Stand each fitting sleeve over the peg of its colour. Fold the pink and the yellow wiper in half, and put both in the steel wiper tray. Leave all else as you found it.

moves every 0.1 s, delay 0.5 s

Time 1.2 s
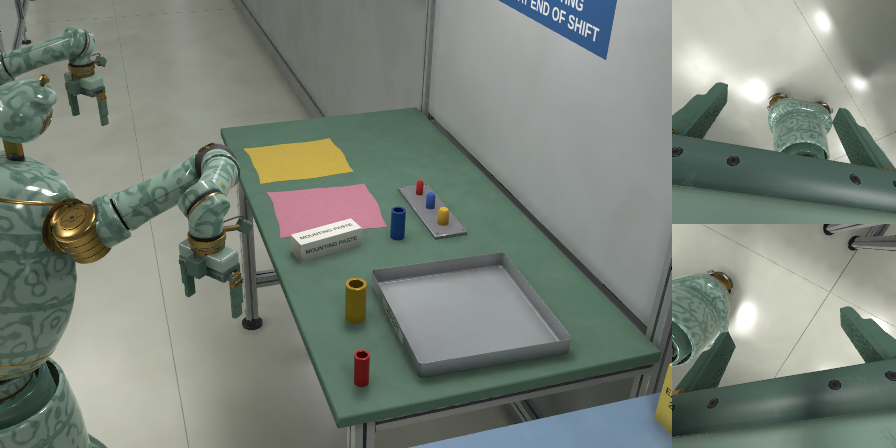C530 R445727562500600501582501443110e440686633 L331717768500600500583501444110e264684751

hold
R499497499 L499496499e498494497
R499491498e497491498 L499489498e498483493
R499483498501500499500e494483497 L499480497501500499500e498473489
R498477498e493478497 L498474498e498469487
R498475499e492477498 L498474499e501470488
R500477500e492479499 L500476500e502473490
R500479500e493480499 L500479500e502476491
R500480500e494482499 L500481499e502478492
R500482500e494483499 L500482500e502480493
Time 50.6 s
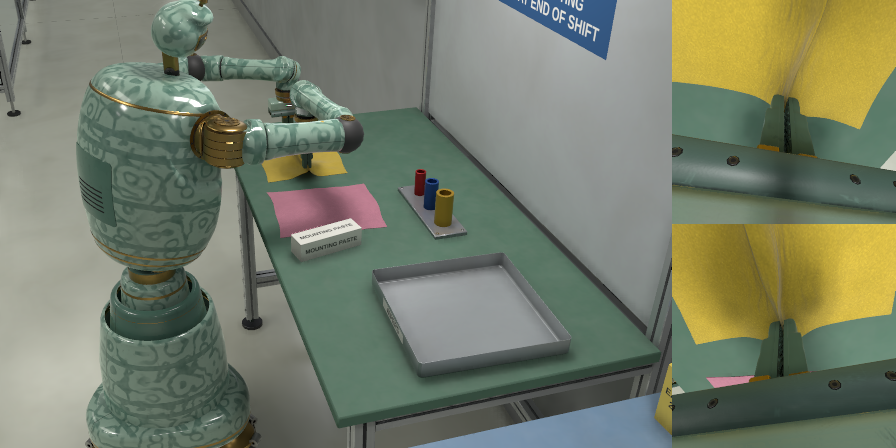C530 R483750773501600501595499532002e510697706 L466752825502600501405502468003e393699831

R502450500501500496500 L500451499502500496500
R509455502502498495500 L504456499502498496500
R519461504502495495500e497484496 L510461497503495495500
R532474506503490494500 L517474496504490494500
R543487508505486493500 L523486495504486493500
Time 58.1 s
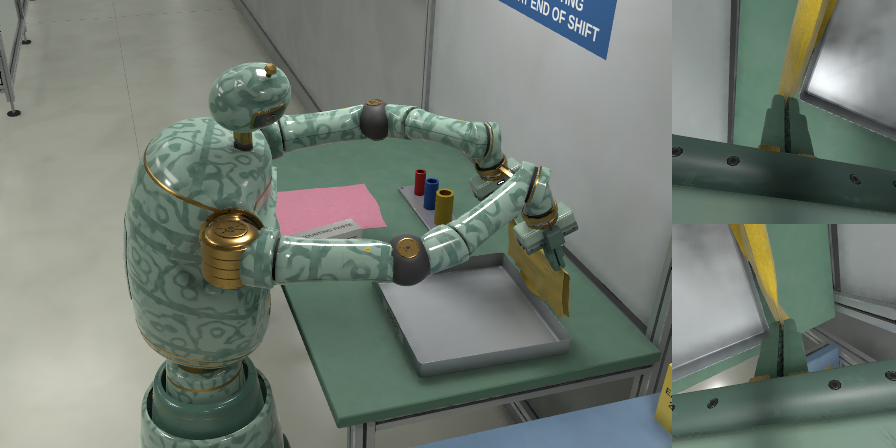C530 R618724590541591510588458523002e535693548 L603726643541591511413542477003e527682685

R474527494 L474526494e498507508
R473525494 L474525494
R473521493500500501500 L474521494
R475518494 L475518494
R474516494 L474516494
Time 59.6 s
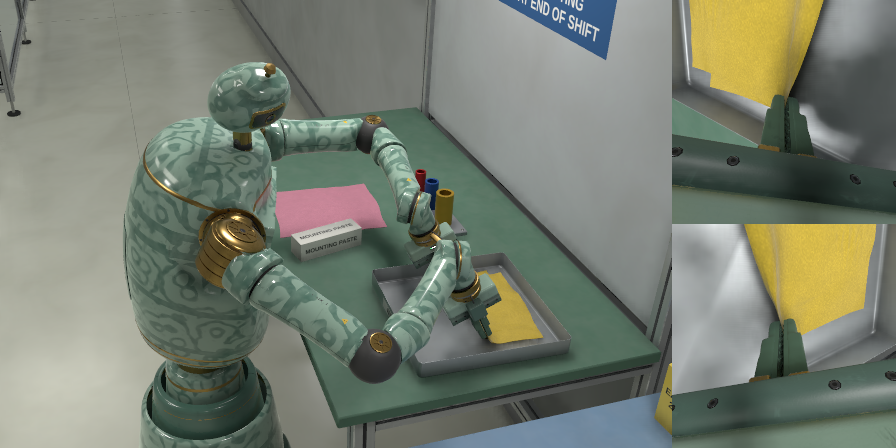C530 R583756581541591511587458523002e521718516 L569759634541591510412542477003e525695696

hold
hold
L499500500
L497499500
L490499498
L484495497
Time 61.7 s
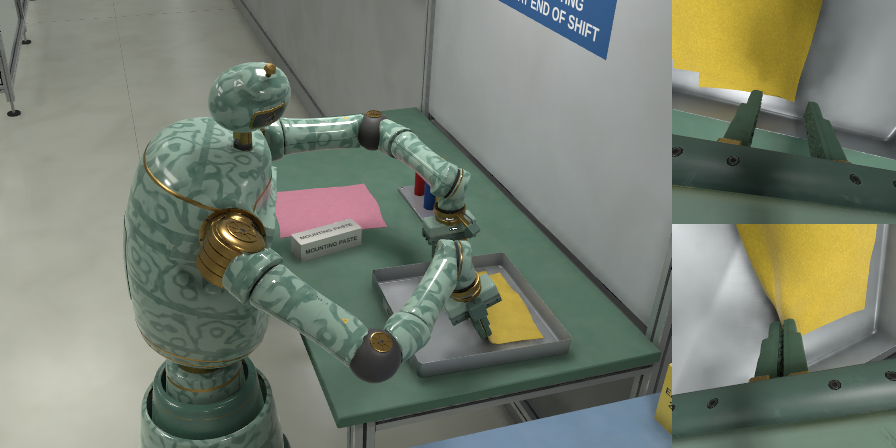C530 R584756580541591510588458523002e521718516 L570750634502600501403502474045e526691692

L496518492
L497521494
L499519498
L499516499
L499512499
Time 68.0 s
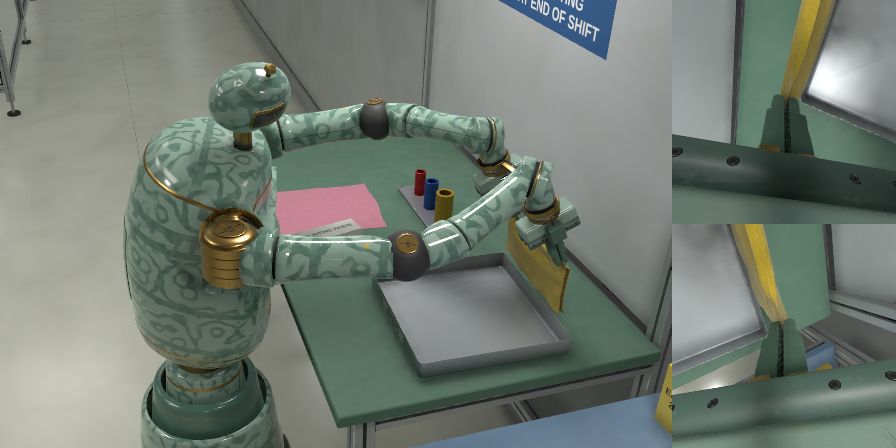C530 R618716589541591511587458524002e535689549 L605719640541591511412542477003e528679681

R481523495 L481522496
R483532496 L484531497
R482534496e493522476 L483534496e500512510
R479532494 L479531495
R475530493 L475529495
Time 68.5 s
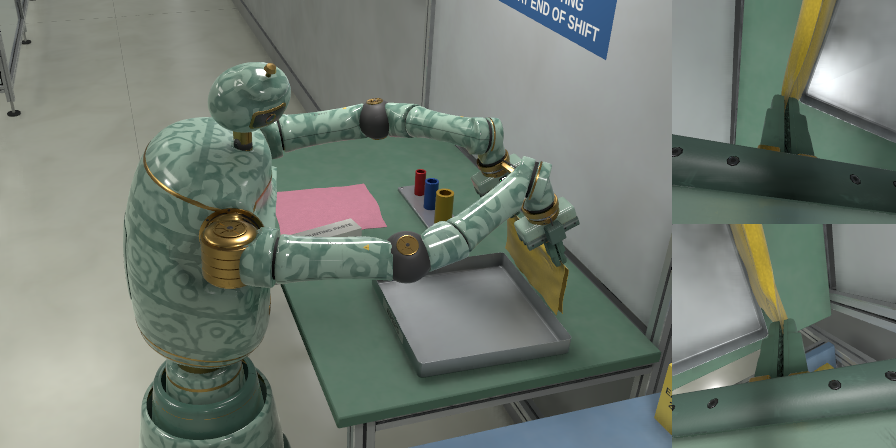C530 R616718588541590511587457524002e535692544 L602720639541591511413542477003e527679684

R474529494501500501500 L475529495
R475528494 L476527495
R475527493 L475526495
R474524493 L474523494
R473521493 L474520494
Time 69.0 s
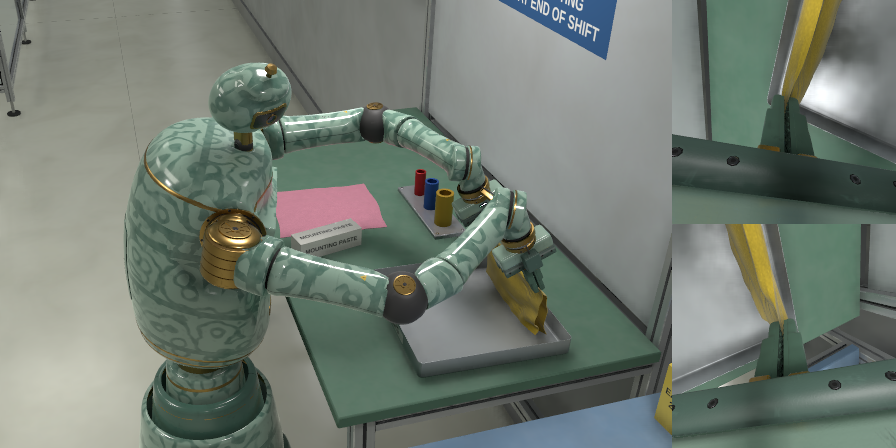C530 R606734585542590511587457524002e531705530 L592736636541590511413543477003e527686690

R473517493 L474516494
R473516493 L473515495
R475514494 L476513495
R478512495 L479512496
R487507496 L487507498
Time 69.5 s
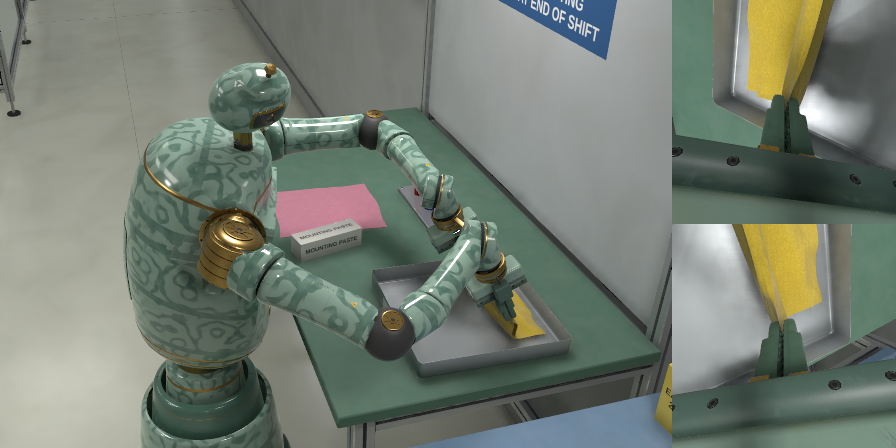C530 R593748582541590511587457523002e524713519 L579751633541590510413543477003e526692693

R495502498
hold
hold
R500500499499500500518 L500499500501500500518
hold
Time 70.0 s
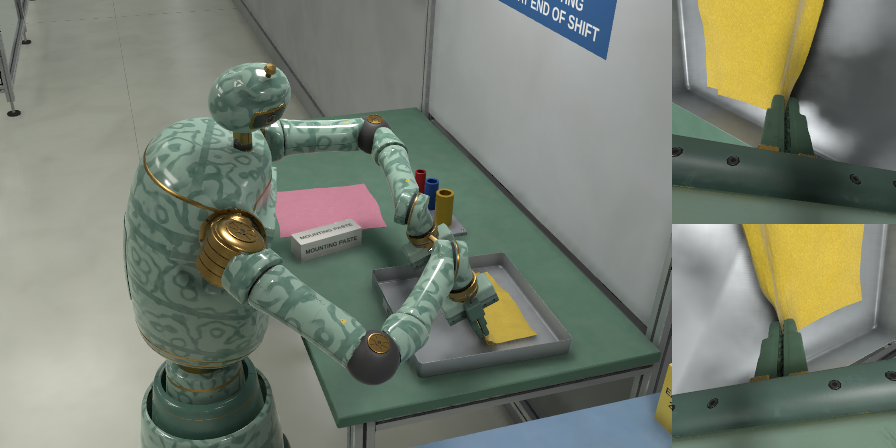C530 R580756579541590511587457523002e519717512 L566758630541590510413543477003e526694693

hold
hold
R498499500 L498499500
R492498499 L492499498
R485496497 L486497497
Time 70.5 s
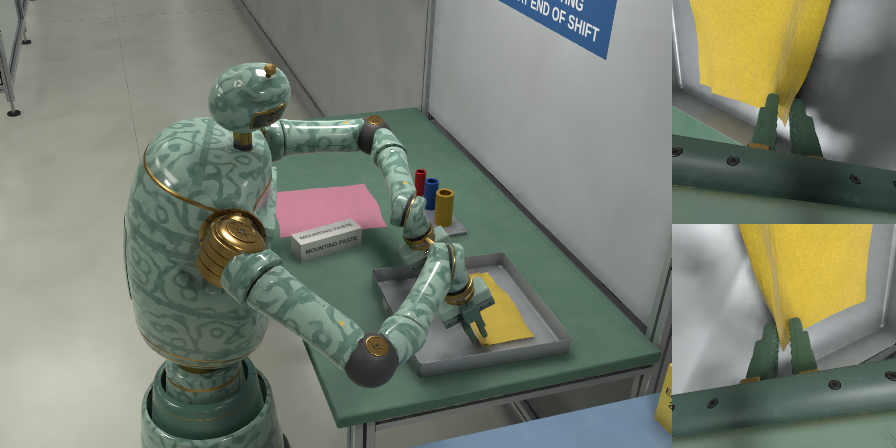C530 R580757578541591511587458524020e519717512 L566758630541591511412542477021e526694693

R482490495 L483490496
R483482495 L483483496
R487471498 L486474497
R490465501500501501532 L490467500500500501532
R488470511500503504500 L494470509500502503500
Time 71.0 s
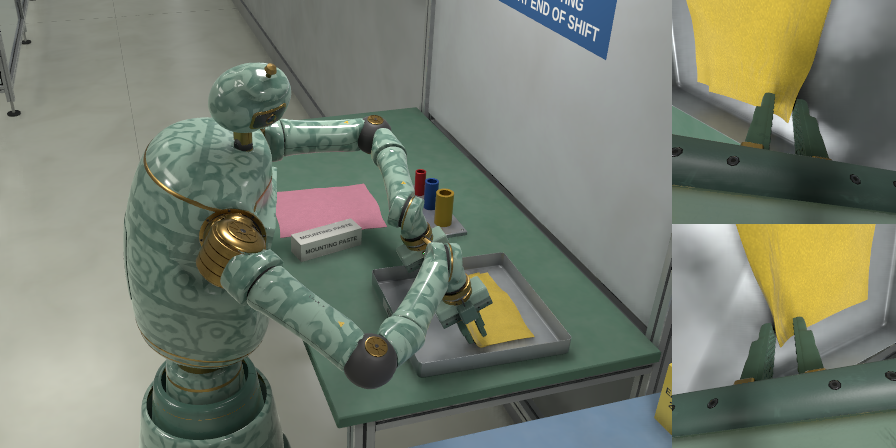C530 R577756577541591511587458524020e518716510 L563758629541590511413543477021e526693692

R485479523500506506500 L496476520500505505500
R481491535500510509500 L499488533500509508500
R478499543500512511500 L500499541500512511500
R477503546499512512500 L500504545500513512500
R476504546499512512500 L500504547500513512500
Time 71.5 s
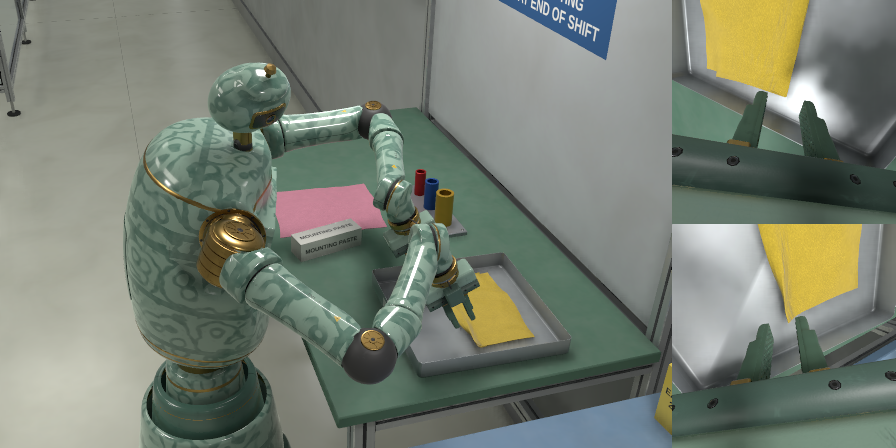C530 R569742578540591510589459522053e519708508 L557744629540591510412541478053e525683695

R475503546500513512500 L500504547500513511500
R476503546500513511500 L500504547500513511500
R476503546500513511500 L500503547501512511500
R477503544501512511500 L500503544501512511500
R481502536501509509500e502500535 L500502535500510509500
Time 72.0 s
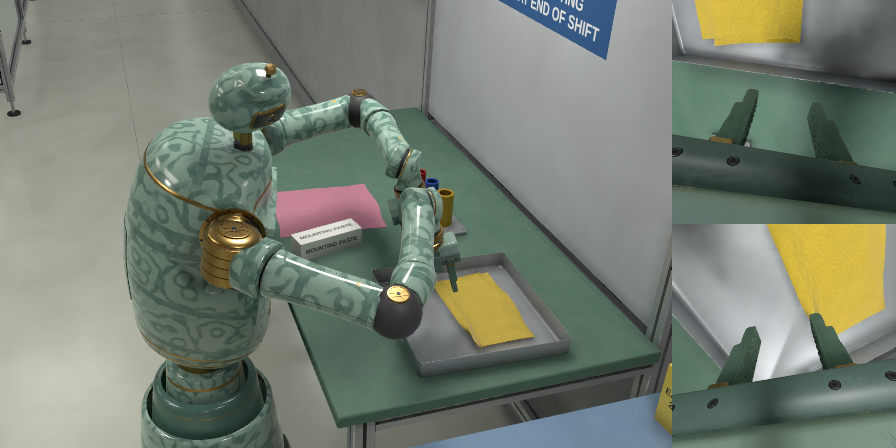C530 R558741600523597503597477503052e531699528 L556743651523597503403523498053e516686716

R486501526501507506500 L499502526500507506500
R493500513 L499501514501504503500
R497500504500501501500
hold
hold
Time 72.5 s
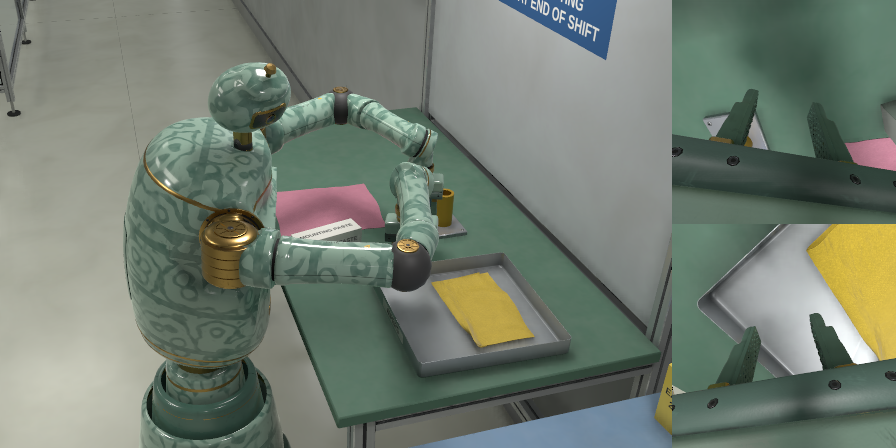C530 R545743623503600500598497480052e535694552 L556745675503600499402503520053e505689728

B500500501
B498504508
B494510522
R499499502 B490516537
B486521551
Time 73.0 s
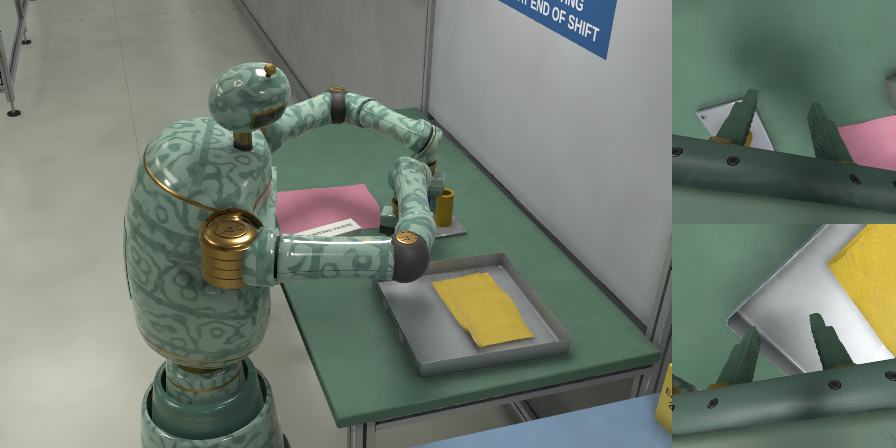C530 R543743627500600500597500477052e535694556 L556745678500600500403500523053e504690729

L499499501 B483525561
B481528568
B480529570
B480529570
B482527564
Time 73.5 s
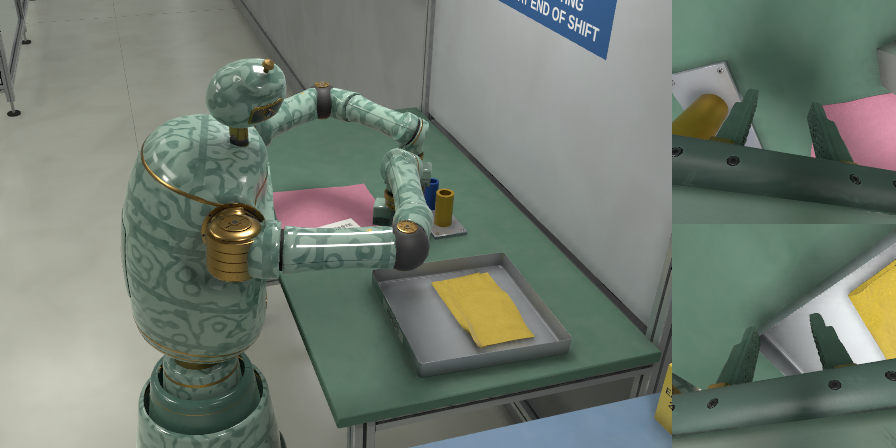C530 R537743645500600500599500487052e536694573 L544745697500600500401500513053e487690743

B485523555
B488518543
B492513529
B497506514
hold
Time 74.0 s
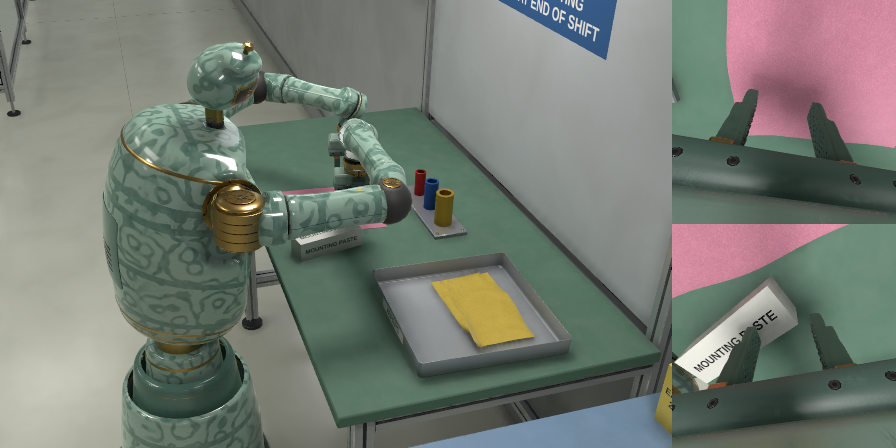C530 R512743686500600499599500513052e530694616 L505745738500600500401500487053e439690768

hold
hold
hold
hold
hold
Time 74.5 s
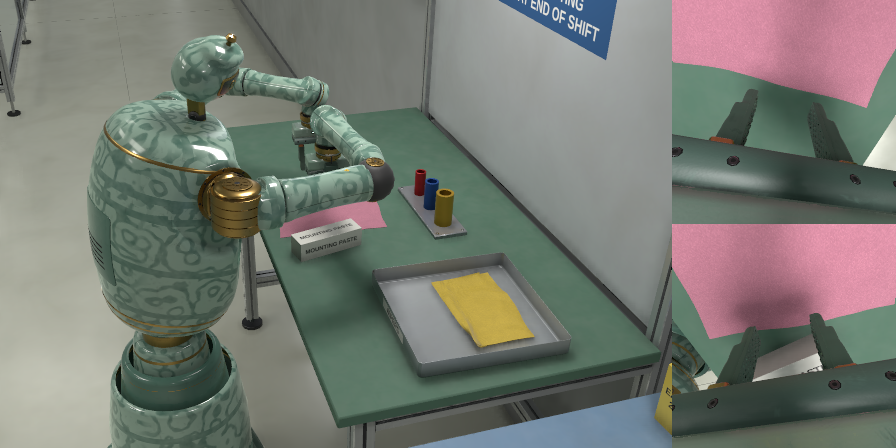C530 R501743699500600500597500522052e525694631 L489745750500600500403500478053e420690774

hold
hold
R502508497 L501508498
R504518494500501500500 L502518496500501500500
R506527493 L503527494
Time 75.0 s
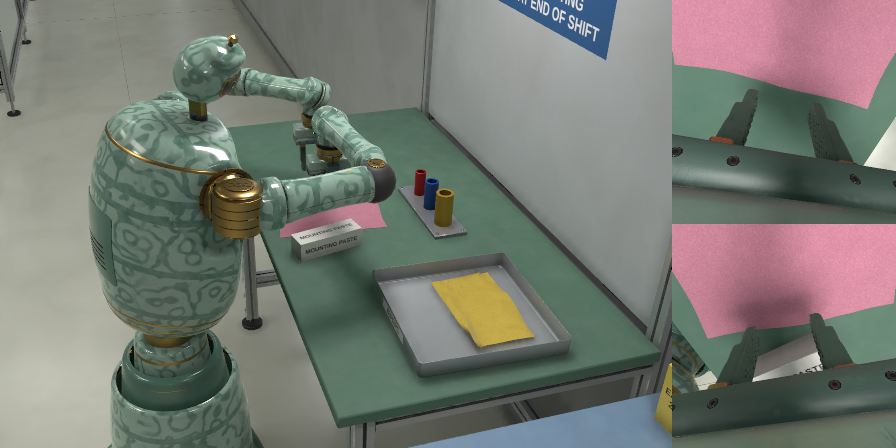C530 R501743699500600500598500522052e525694631 L489745750500600500402500478053e421690773

R506531493 L503530495500501499500
R503527496 L501526497
R501520498 L500519498
R499514499501501499500 L500514499
R500510500 L499510500
R500506500500500500500 L499505500
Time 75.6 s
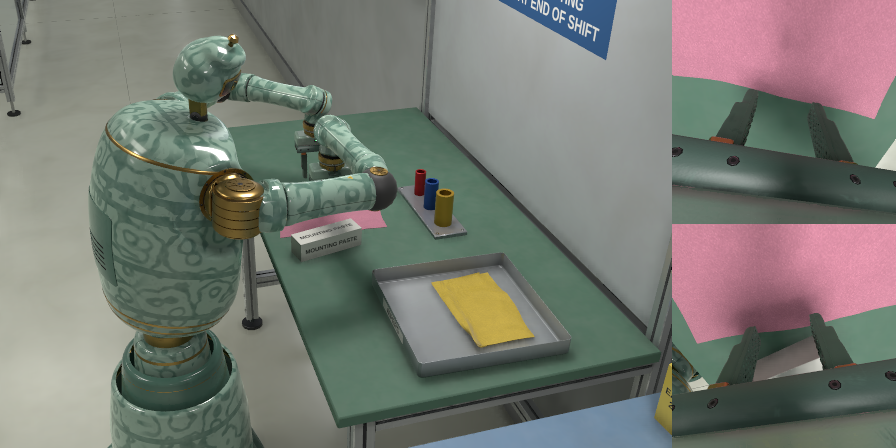C530 R503752696500600500598500521052e526701628 L490754748500600500402500479053e422695773

hold
hold
R500504500500500500490 L499503500500500500490
R500505500500500500490 L499503500500500500490
R499504500500500501490 L501503500500500500490
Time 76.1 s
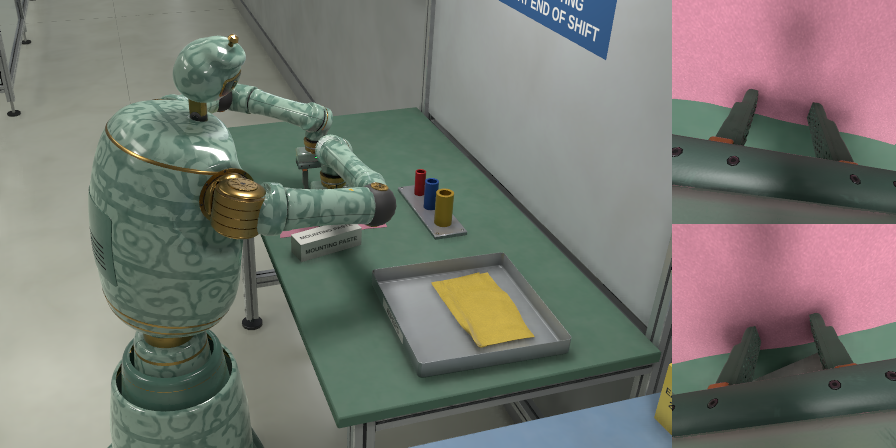C530 R503761696501600500598499521052e525706627 L491762748501600500402501479053e423699772

R499504500500500501490 L501504500500500500490
R500504500500500501490 L500503500500500499490
R500505500500500501490 L500503501499500499490
R500504500500500500490 L500503501499500500490
R499504499500500500490 L500504501500500500490
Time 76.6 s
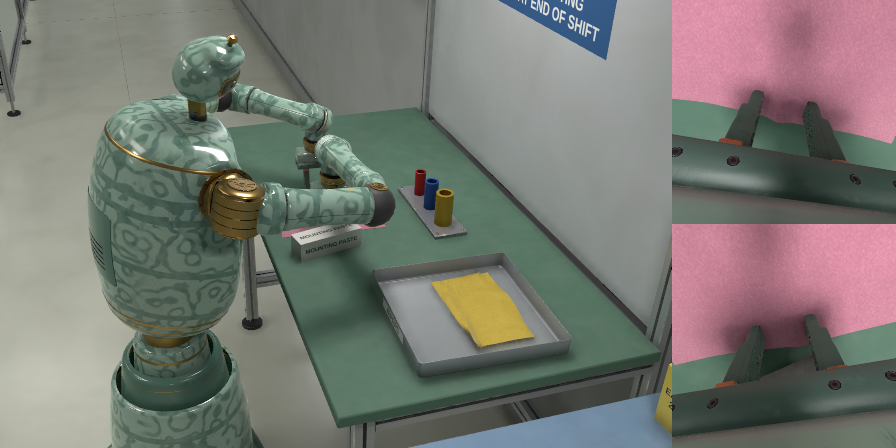C530 R504761696501600500598499521043e525706627 L490762748500600500402500479043e423699772

R499504499499500501491 L500504500500500500492
R500504500499500501492 L500504500500500500493
R500503500 L500504501500500500495
R499503500500500500495
hold
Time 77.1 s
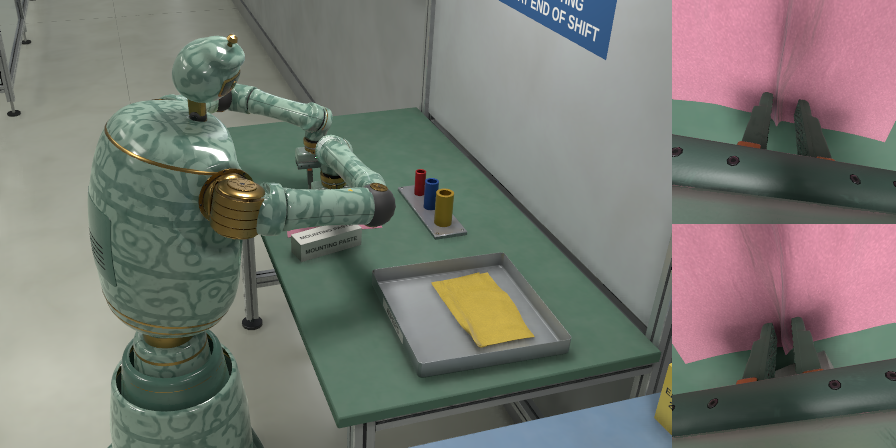C530 R504761696501600501598499521016e525706627 L490762748500600500402500479015e423699772

hold
R499493499500499501500 L499495501500499500500
R499483498500498501500 L499486501500498500500
R500472499500498499500e503483500 L499476501
R500465498500498497500e503478501 L499471500500498499500
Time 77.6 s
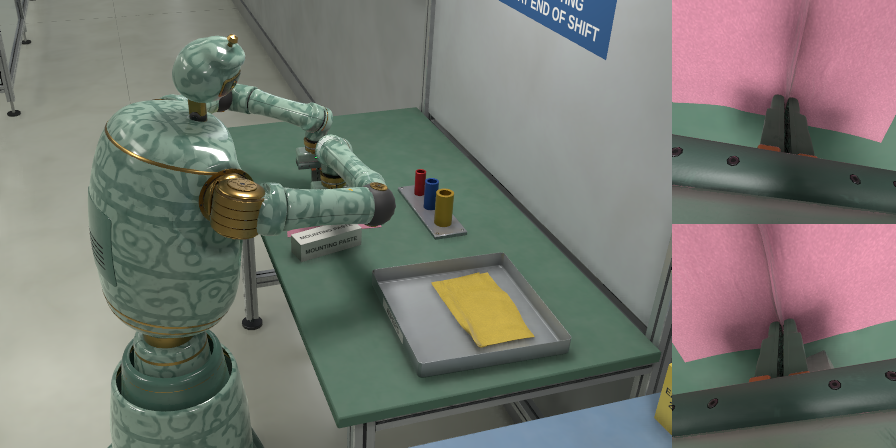C530 R504761696501600500598499521002e525706627 L491762748500600500402501479003e423699772

R500458499501499495500 L499465501501498497500
R501453499501500494500 L499460501501499495500
R506450497501500493500 L499456501502500494500
R513454495501499493500 L500456500502500494500
R528466493502495492500 L507459497502499494500
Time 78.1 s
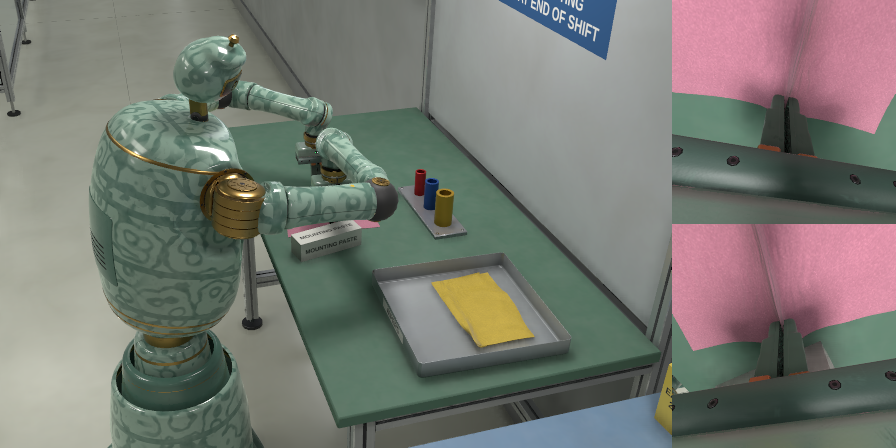C530 R503752696502600501597498523002e526699627 L491755748501600500403501477003e422695773

R541479491503490492500 L515465494503496494500
R550488488502489493500e510510475 L524476489504492494500
R553492487502490493500e509515476 L531485485505489493500
R553493487502490492500e508516476 L535490483505488493500
R553493487502490492500 L537491482505487493500
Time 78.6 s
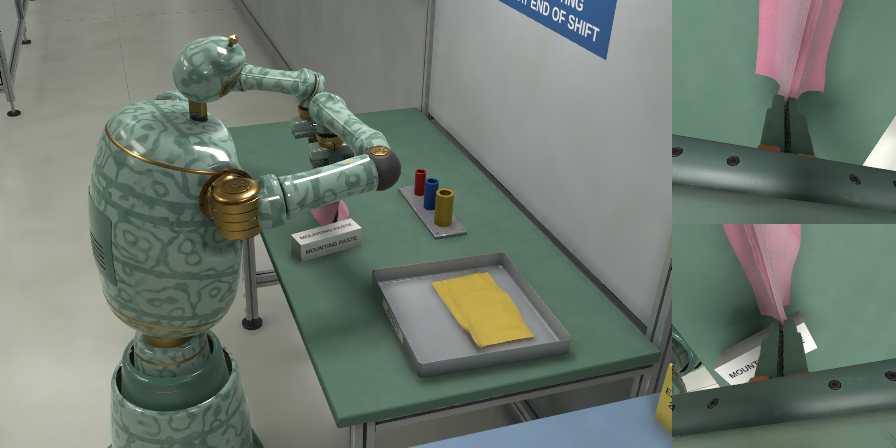C530 R507728695513599505596486525002e528681625 L491733747511599502404511476003e419684774

R553493487502491492500 L538491481505487492500
R554493487503490492500 L539491479505487492500
R552493488503490493500 L537492479504488492500
R550493489503491493500 L536492479504488493500
R541495491502492494500 L528494484503490494500
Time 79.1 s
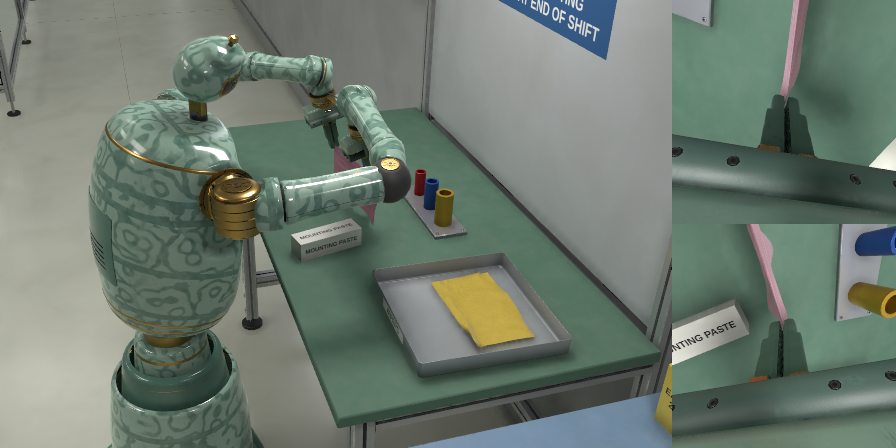C530 R533721690523596515586473542002e532688612 L507723739522597510411525461003e434678767

R529497493502494495500 L520495488502494495500
R516498496 L510497494501497497500
L503498498
hold
hold
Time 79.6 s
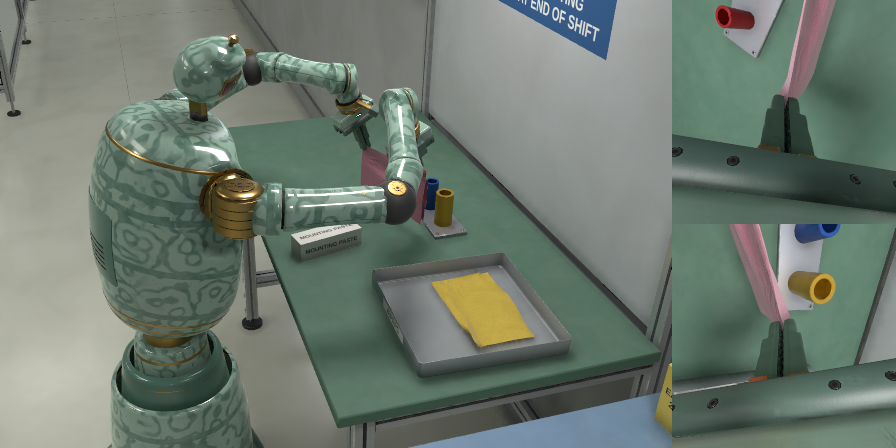C530 R560717685531592524574461555002e534694605 L527719728531592524426539445003e451673754

hold
hold
B500499498
B500494489
R500499499 B500485475
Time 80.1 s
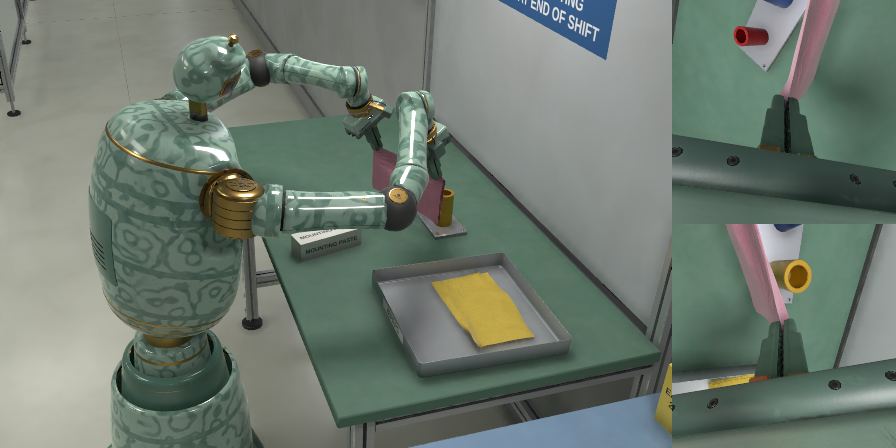C530 R566716683533591527571458557002e534695604 L532718726533591526430542443003e453673751

B499476460
B499469447
B498464437
B498461432
B498460430
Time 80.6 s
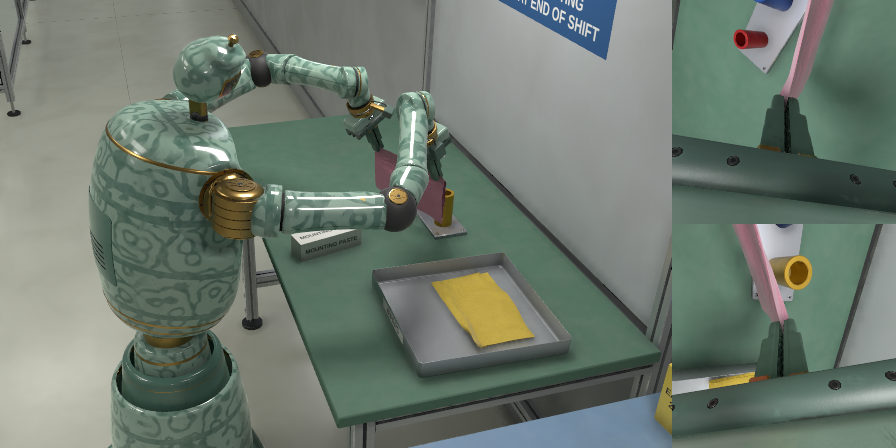C530 R568716679533591525572458555002e534695597 L534718722534591525428542444003e458673747

B498461433
B498464439
B498471450
B499478462
B500488479
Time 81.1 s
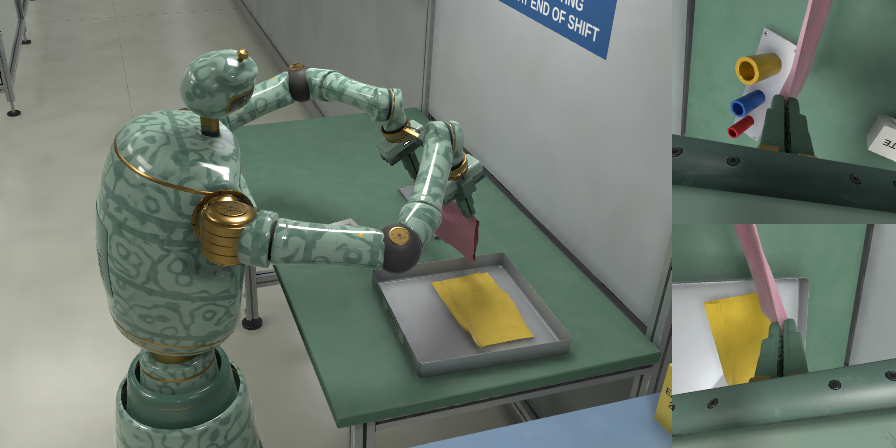C530 R582716624538591518582458538002e530695550 L558718674538591517418542462003e491673713

hold
hold
hold
hold
hold
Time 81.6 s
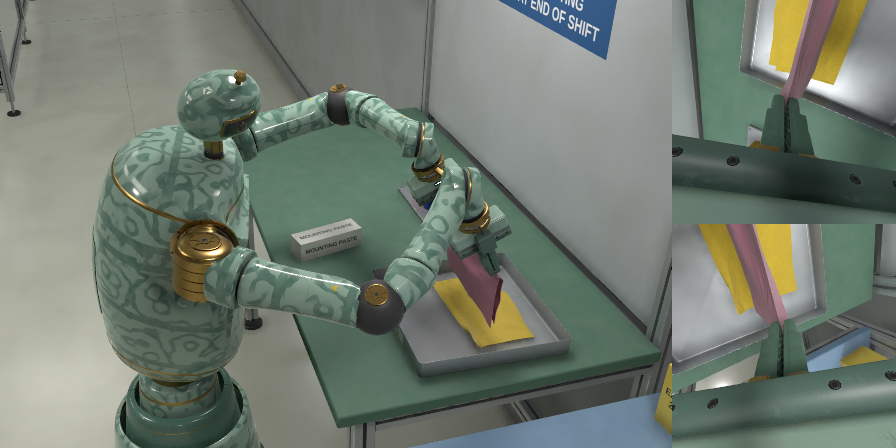C530 R583716575541591511588458522002e520696517 L569718628541591510412542478003e509673684

hold
hold
R499499500 L499499500
hold
hold
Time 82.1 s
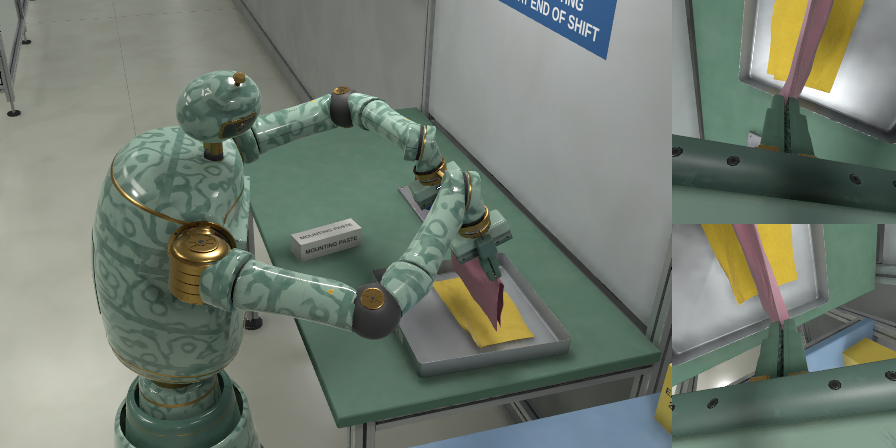C530 R583716575541591510588458522002e520695517 L570718628541591510412542478003e509673684

hold
hold
hold
hold
hold
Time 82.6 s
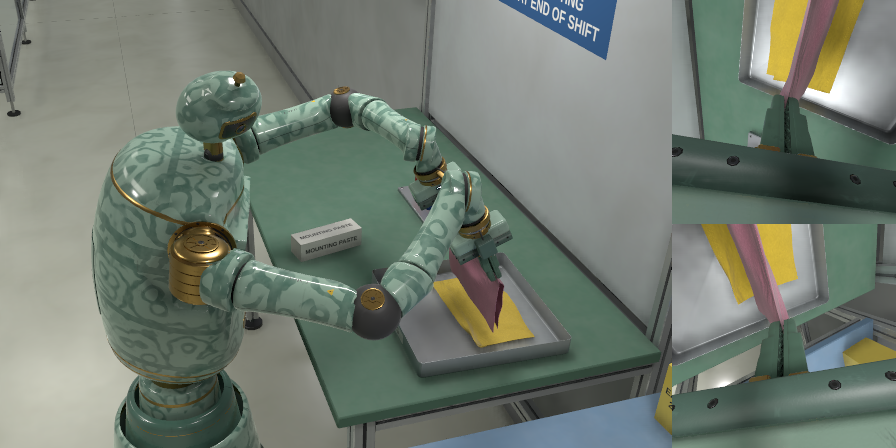C530 R583716575541591510588458522002e520695517 L570718628541591510412542478003e509673684

hold
hold
hold
hold
hold
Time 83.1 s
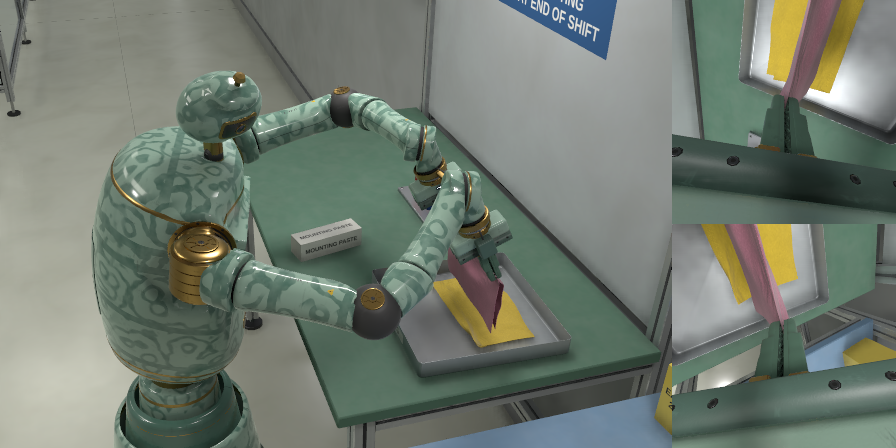C530 R583716575541591510588458522002e520695517 L570718628541591510412542478003e509673684

hold
hold
hold
hold
hold
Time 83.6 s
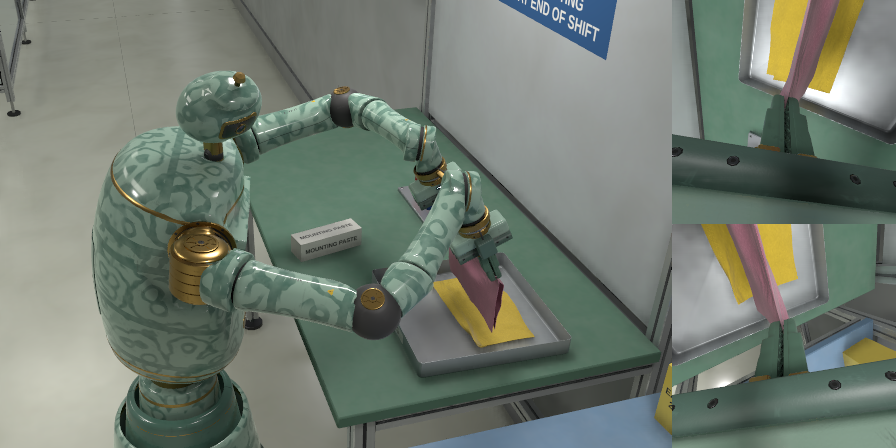C530 R583716575541591510588458522002e520695517 L570718628541591510412542478003e509673684

hold
hold
R511500502500499500500 L511501503500499500500
R524502505 L522503506
R533508508500498499500 L530510507500498500500
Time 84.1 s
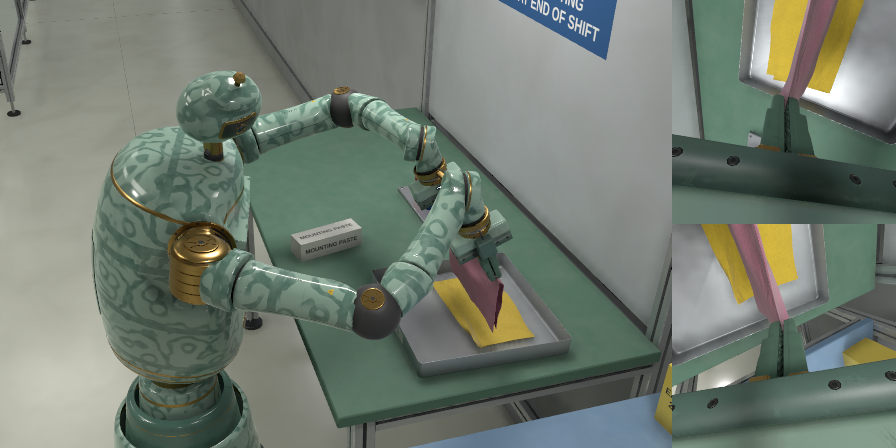C530 R583716575541591510588458522002e520695517 L570718628541591510412542478003e509673684

R533514508 L529516507501498499500
R516523503500499499500 L513524503
R496530498 L493530498500499499500
R483531495 L481530495
R477530494 L477529494
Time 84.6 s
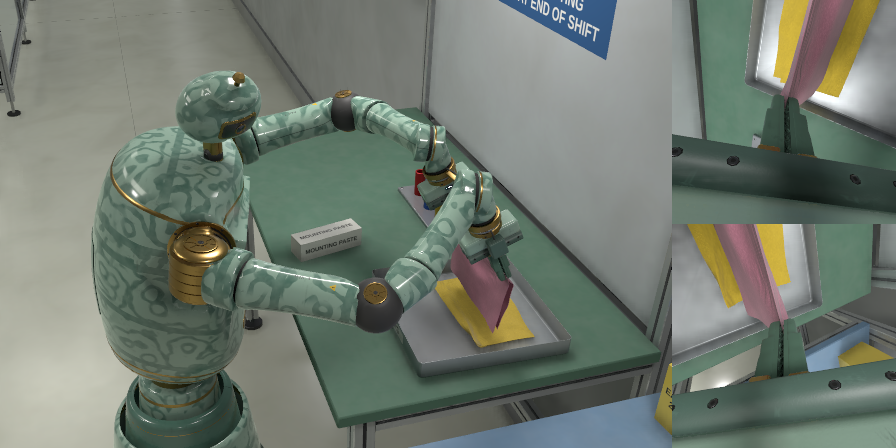C530 R592718577540591511588459523002e522696524 L578720630540591510412541476003e511676681

R476529493 L477528495
R475529493 L476528495
R474528493 L475527494
R474526493 L475525494
R475522493 L476521495
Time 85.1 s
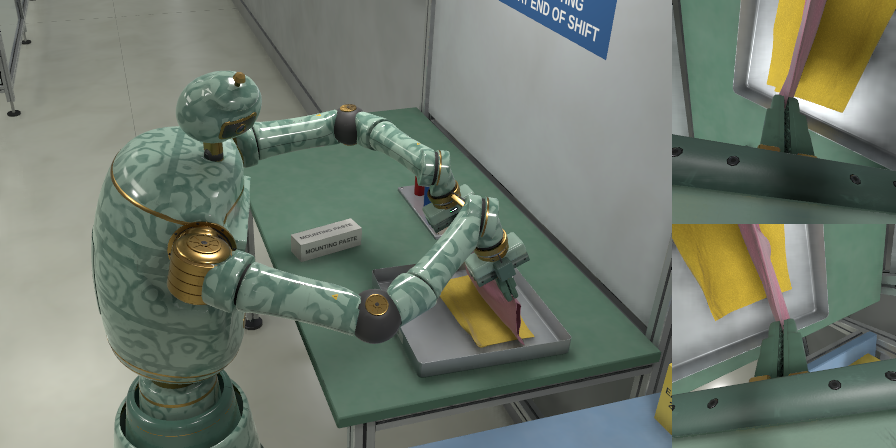C530 R591733576541590512587457524002e520705521 L575736629541590511413543475003e511684682

R475520493 L475518495
R474518493 L475517494
R474515493 L475515494501500501500
R475514493 L476514495
R479512494 L479511495
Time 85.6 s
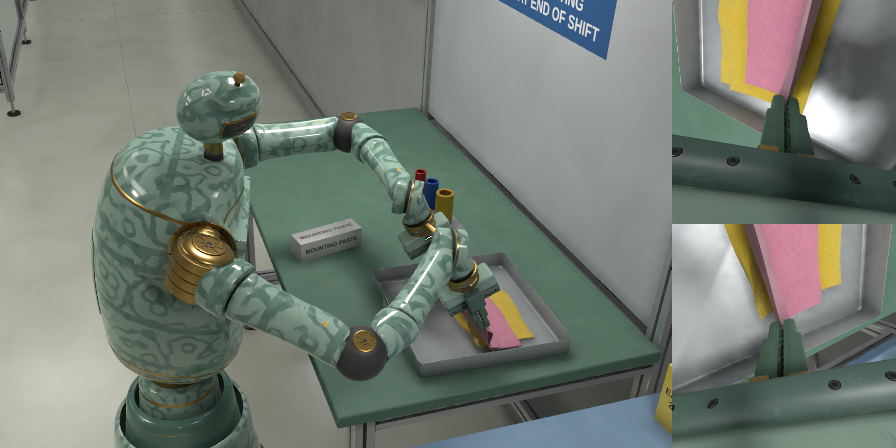C530 R578747573541590512587457524002e513715510 L563750626541590511413543475003e511690685

R487507496 L487507498
L496502500
hold
hold
R499499499500500500518 L500499500500500500517
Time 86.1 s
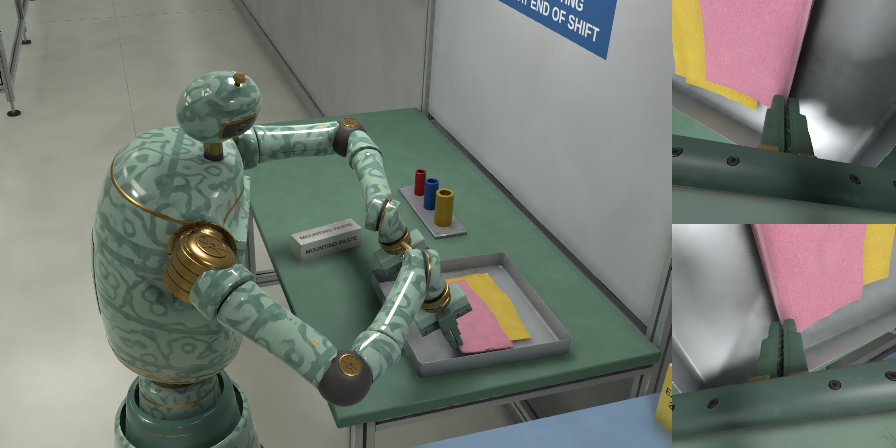C530 R565756569541590512587457524002e507719501 L550758622541590511413543476003e511693685

hold
R500500500
hold
R498499500 L499499500
R492498499 L493498499
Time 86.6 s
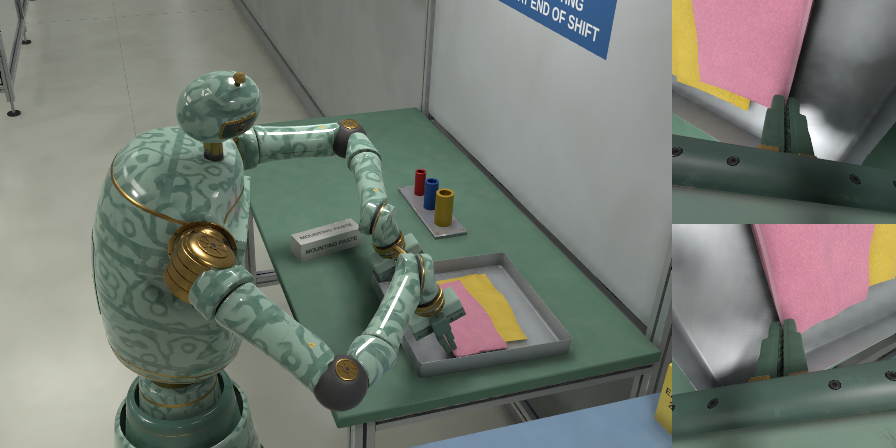C530 R564756569541591512587457524002e506720501 L549759622541591511413542475020e511693685

R486497497 L486496497
R483492496 L482491496
R484485496 L483485496
R487476496 L487475497
R490469497499500500540 L489467497500500500540
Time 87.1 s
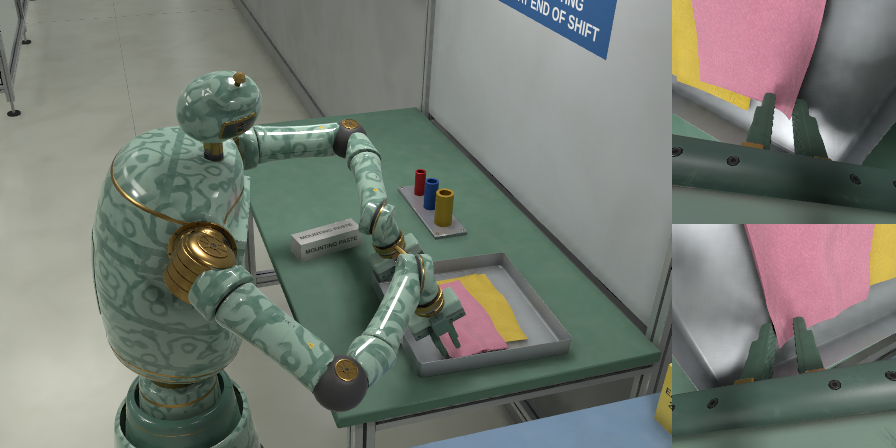C530 R563756569541591512587458524020e506720500 L548758622541591511413542475020e511693685

R489462498 L487461498
R484459499 L483458499
R478460499500500501500 L478459499
R474463498 L474462498501500501500
R476471498 L477470499
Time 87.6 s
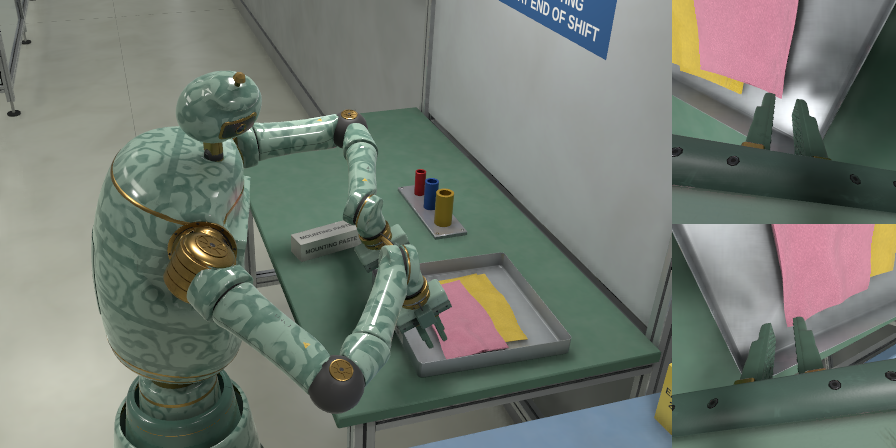C530 R555747566541590511587457524031e505714495 L540748620541590511413543475022e511684684

R482480499 L483479500
R491490500 L491489500
hold
hold
hold
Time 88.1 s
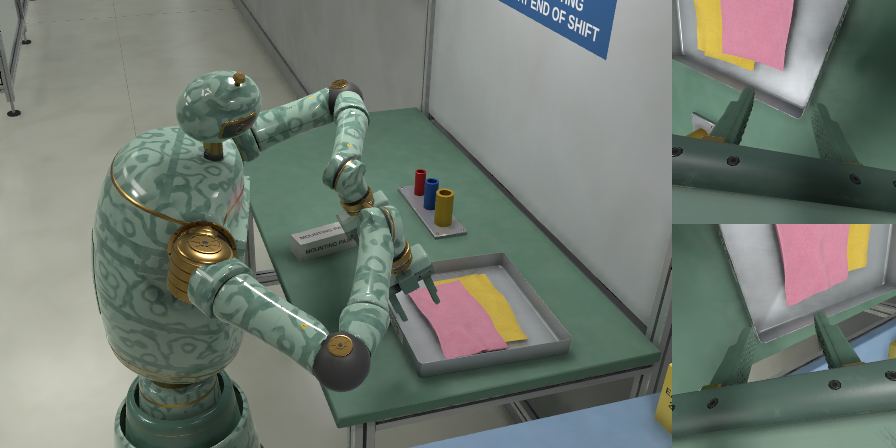C530 R544727565541590511587457524060e506699492 L529727618541590511413543476060e507665684

hold
hold
hold
hold
hold
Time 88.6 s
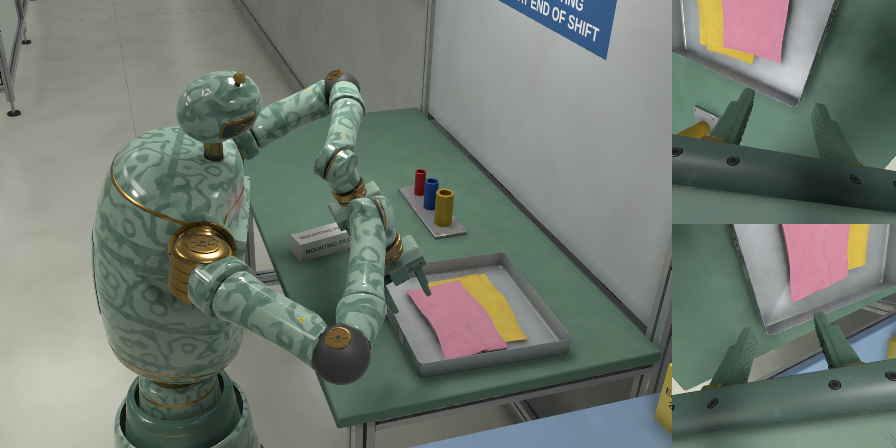C530 R542725565541591511587458524060e506697491 L527725618541591511413542476060e506662683

hold
hold
hold
hold
hold
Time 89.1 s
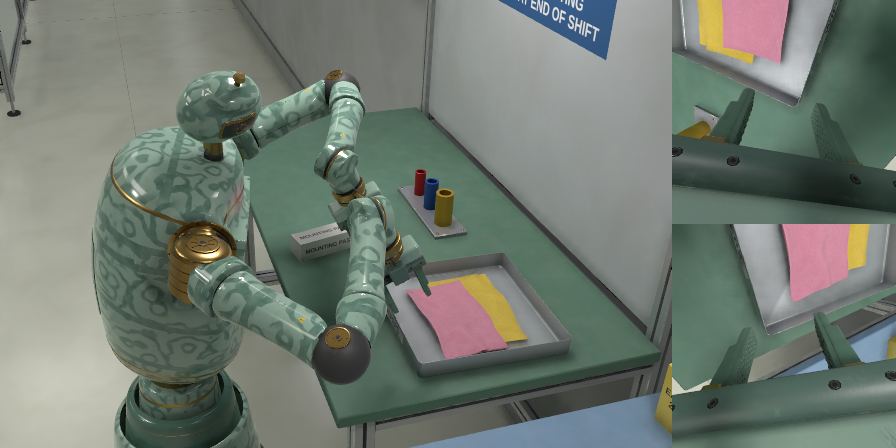C530 R542725565541591511587458524060e506697491 L527725618541591511413542476060e506662683

hold
